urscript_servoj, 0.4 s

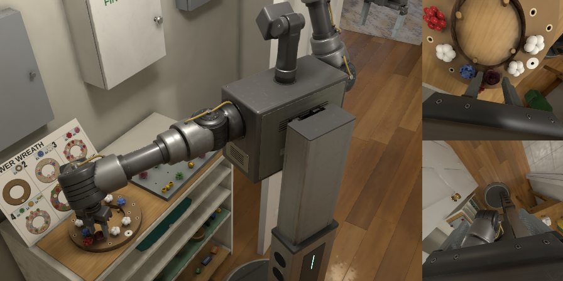R joints 158 -14 33 119 77 93 -161, 30 -372 1486, 2 11 -99, -100 -7 -3, 110. L joints 90 93 -121 106 -60 -8 51, 274 604 906, 0 0 -100, -77 -64 0, 43. Torso joints 840. Base. Camera -736 764 2031, 67 -42 -62, -55 -83 -3
servoj([2.7586, -0.2418, 0.5829, 2.0845, 1.3443, 1.6279, -2.8110]) # right
rq_move(0) # right
servoj([1.5685, 1.6253, -2.1064, 1.8572, -1.0508, -0.1439, 0.8855]) # left
rq_move(156) # left
set_torso([0.840])
set_base([0.000, 0.000, 0.0000])

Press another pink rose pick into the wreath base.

servoj([2.7608, -0.2460, 0.5915, 2.0851, 1.3445, 1.6284, -2.8014]) # right
servoj([1.5914, 1.5475, -2.0045, 2.0800, -1.2064, -0.1947, 1.1884]) # left
set_base([0.000, 0.000, 0.0002])
